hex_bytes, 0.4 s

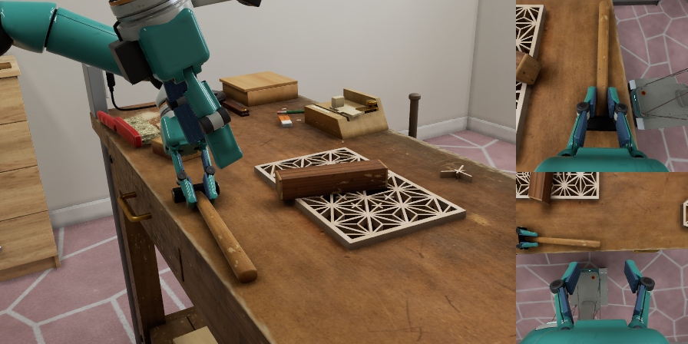R -57 167 500, 28 95 14, 44 0 -90, 74. L -107 329 737, 23 71 -67, -94 0 -33, 19. Camera 1209, -2 37 93, 100 6 0

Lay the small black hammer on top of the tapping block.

8008008008008008003BE8F0805703800800800FF1
